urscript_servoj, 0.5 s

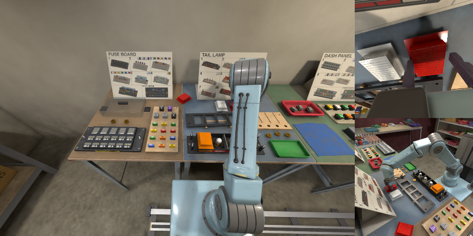R joints 2 44 -24 84 2 67 -49, 621 -160 29, 0 1 -100, 0 -100 -1, 66. Torso joints 431. Base. Camera 18 186 575, 66 1 -76, 2 -100 0
servoj([0.0304, 0.7666, -0.4197, 1.4657, 0.0379, 1.1641, -0.8600])
rq_move(21)
set_torso([0.431])
set_base([0.000, 0.000, 0.0000])

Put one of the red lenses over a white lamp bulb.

servoj([0.0321, 0.7662, -0.4169, 1.4654, 0.0356, 1.1638, -0.8670])
rq_move(102)
